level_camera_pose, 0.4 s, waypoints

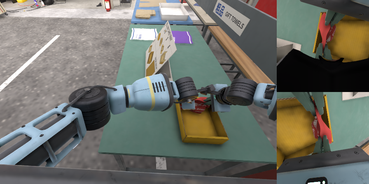R 335 488 369, -1 88 47, 4 -47 88, 4. L 253 485 377, 44 81 40, -5 47 -88, 5. Base. Camera 1396, 0 75 67, 100 0 0
R584622342499588547504453588004 L563621344544581540495547412005 B500500500

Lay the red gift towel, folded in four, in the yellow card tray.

R584629329496591541505460591000 L563629331540585535495540409000
